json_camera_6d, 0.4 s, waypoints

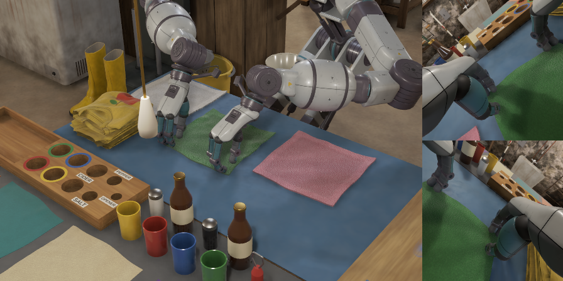R -109 -11 1809, 1 85 53, -54 45 -71, 28, tips 21 34 153, 30 83 154, 6 82 154. L 43 58 1697, 1 84 54, 75 -36 55, 27, tips 21 -35 153, 30 -82 154, 6 -82 155. Base. Camera 1805, -3 -83 -55
{"right": {"position": [-0.109, -0.011, 1.809], "rotation": [0.839, 0.282, -0.465, -0.544, 0.449, -0.709], "gripper": 0.028, "thumb": [0.021, 0.034, 0.153], "index": [0.030, 0.083, 0.154], "middle": [0.006, 0.082, 0.154]}, "left": {"position": [0.043, 0.058, 1.697], "rotation": [-0.657, -0.398, 0.640, 0.754, -0.359, 0.550], "gripper": 0.027, "thumb": [0.021, -0.035, 0.153], "index": [0.030, -0.082, 0.154], "middle": [0.006, -0.082, 0.155]}, "base": [0.000, 0.000, 0.000]}

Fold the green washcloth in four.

{"right": {"position": [-0.108, -0.008, 1.812], "rotation": [0.839, 0.282, -0.465, -0.544, 0.448, -0.710], "gripper": 0.000, "thumb": [0.024, 0.060, 0.146], "index": [0.029, 0.067, 0.150], "middle": [0.006, 0.073, 0.151]}, "left": {"position": [0.044, 0.061, 1.700], "rotation": [-0.657, -0.399, 0.640, 0.754, -0.359, 0.550], "gripper": 0.000, "thumb": [0.024, -0.061, 0.145], "index": [0.030, -0.066, 0.150], "middle": [0.006, -0.073, 0.151]}, "base": [0.000, 0.000, 0.000]}
